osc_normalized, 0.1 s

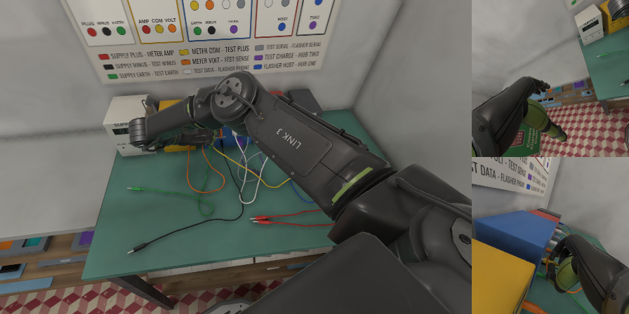R 575 -214 78, 25 -46 -85, -33 -87 37, 0, tips 14 37 106, 18 56 109, 6 45 62, -10 43 56, -22 42 51. L 330 328 259, 0 0 -100, -100 0 0, 96, tips 15 12 123, 21 -106 124, 4 -106 125, -13 -107 122, -28 -104 102. Base. Head -29 49. Camera 87 -35 576, 57 -32 -76, -49 -87 0

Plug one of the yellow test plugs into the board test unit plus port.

[0.009, -0.002, 0.004, -0.004, 0.000, -0.003, 1.00, 0.000, 0.000, 0.000, 0.000, 0.000, 0.000, 0.000, 0.000, 0.000, 0.000, 0.000, 0.000, 0.000, 0.000, 0.000, -0.002, 0.000, 0.001, 0.000, 0.000, 0.000, -1.00, 0.000, 0.000, 0.000, 0.000, 0.000, 0.000, 0.000, 0.000, 0.000, 0.000, 0.000, 0.000, 0.000, 0.000, 0.000, 0.000, 0.000, 0.000, 0.000, 0.000]
